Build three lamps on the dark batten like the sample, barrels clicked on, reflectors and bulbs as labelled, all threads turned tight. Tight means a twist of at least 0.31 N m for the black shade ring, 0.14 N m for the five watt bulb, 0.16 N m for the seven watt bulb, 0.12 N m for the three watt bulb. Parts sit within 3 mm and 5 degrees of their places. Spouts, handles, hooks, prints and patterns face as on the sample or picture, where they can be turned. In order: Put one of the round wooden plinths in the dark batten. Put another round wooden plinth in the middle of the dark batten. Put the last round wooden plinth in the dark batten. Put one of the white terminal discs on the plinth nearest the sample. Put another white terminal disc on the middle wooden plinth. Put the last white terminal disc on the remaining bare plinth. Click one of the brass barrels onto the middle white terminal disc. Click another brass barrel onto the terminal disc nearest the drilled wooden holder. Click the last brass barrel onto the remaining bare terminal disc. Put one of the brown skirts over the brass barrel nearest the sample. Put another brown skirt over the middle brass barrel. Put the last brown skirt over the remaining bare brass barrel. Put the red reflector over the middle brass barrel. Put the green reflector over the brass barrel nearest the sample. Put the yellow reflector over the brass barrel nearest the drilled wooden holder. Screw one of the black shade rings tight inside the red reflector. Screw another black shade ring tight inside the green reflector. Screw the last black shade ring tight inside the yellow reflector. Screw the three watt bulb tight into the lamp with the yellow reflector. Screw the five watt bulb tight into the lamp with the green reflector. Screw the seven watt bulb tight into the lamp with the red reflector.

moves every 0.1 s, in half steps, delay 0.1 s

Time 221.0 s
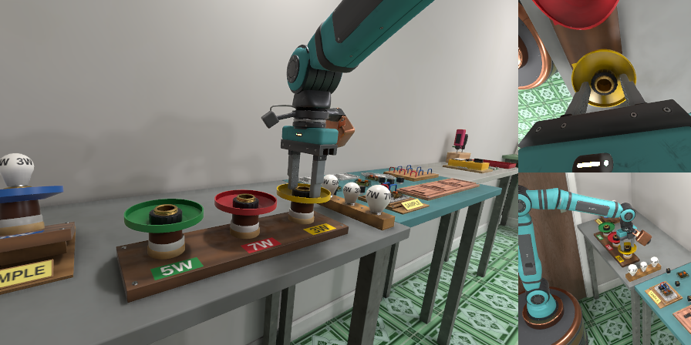C512 R525537380500600500436500577054

R500498500500368500500
R500498497501368501500
R500498497500366503500
R500498497499366501500
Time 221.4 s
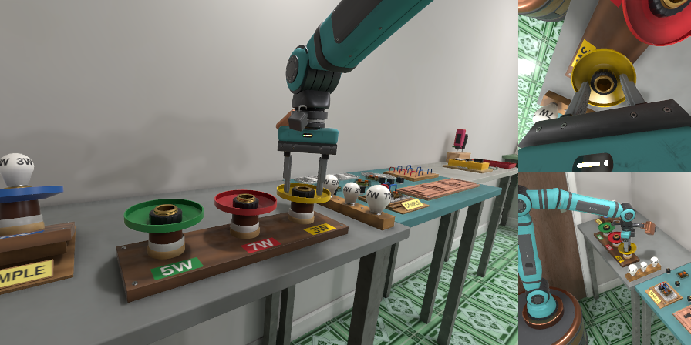C512 R525537380500600500400500497054

R500498497500366500500
R500498497500366500500
R500498497500366503500
R501498499499368501500
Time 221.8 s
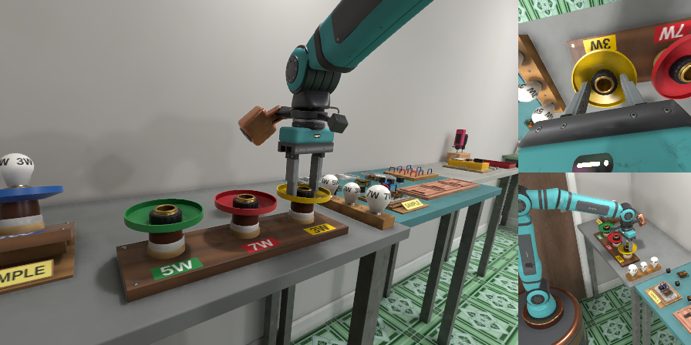C512 R525537380501600500435500424054

R501498499499368501500
R501498499500368500500
R499498499499366501500
R499498499499366501500
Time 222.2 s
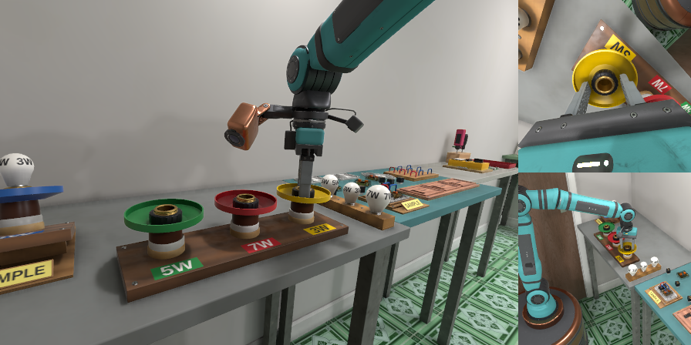C512 R525537380500600500510500400054

R499498499499366501500
R501498499500368500500
R501496499500368500500
R501498499500366500500
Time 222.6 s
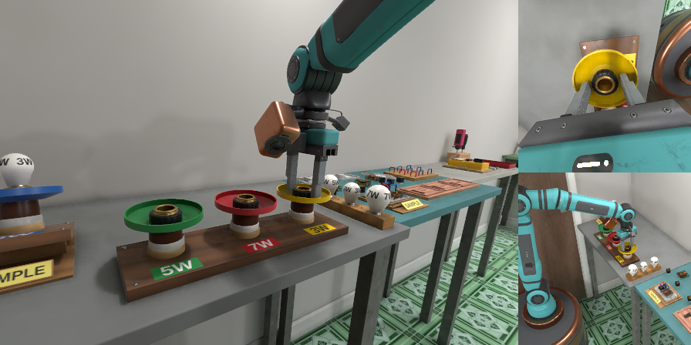C512 R525537380500600500573500431054

R500498497500366500500
R500498497500382500500
R500498497500414500500
R500498500499450499484
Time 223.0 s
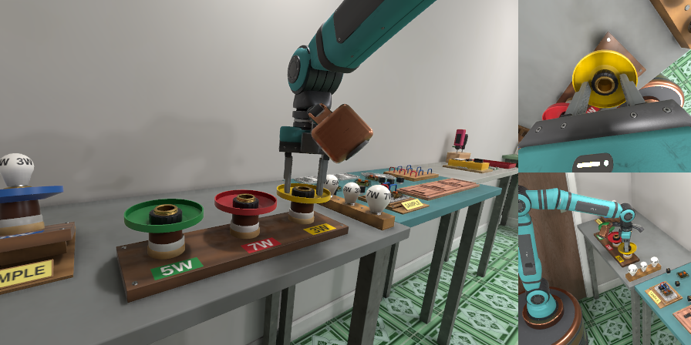C512 R525537380500600500600500507054

R500498500499478499500
hold
R499498499501500499500
hold
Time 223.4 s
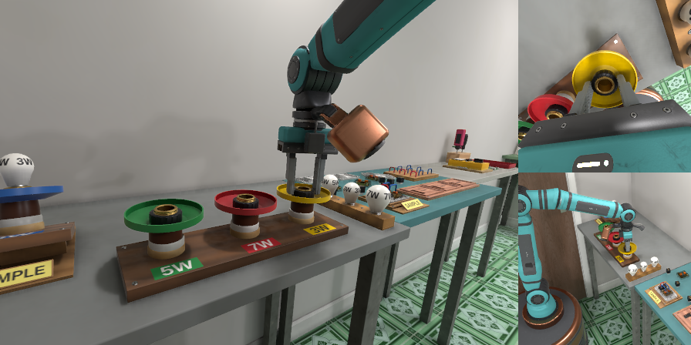C512 R525537380500600499599500517044

R500498497501500499493
R500498497501500499504
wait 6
R499498499501546499500
R499498499501592499500
